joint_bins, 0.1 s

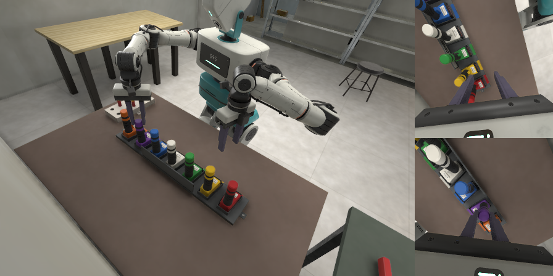R joints 102 -1 -95 53 -77 92 -5, 548 14 170, 1 1 -100, 85 -52 0, 33. L joints 99 75 -73 116 -76 112 -48, 358 360 223, 0 1 -100, -100 3 0, 60. Torso joints 299. Base. Camera 779 674 747, -50 -51 -70, -77 63 9

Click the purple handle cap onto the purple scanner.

128 129 128 130 128 127 129 0 128 128 128 128 128 128 128 120 128 128 128 128
